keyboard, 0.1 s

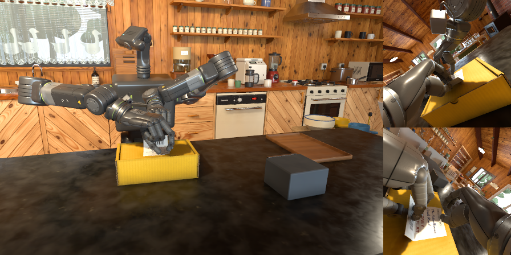R -79 255 702, 41 90 -11, 87 -43 -24, 22, tips 16 29 124, 24 66 126, 6 66 125, -10 40 66, -21 39 60. L -112 254 791, 14 79 -60, -18 62 77, 0, tips 14 -38 124, 23 -52 125, 5 -53 125, -10 -43 56, -22 -42 51. Base. Camera 353, 0 27 96, 100 -1 0

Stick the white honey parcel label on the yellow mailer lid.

R> z8 thumb -1 -1 0 L> z4 thumb 0 2 -1 index 0 -1 0
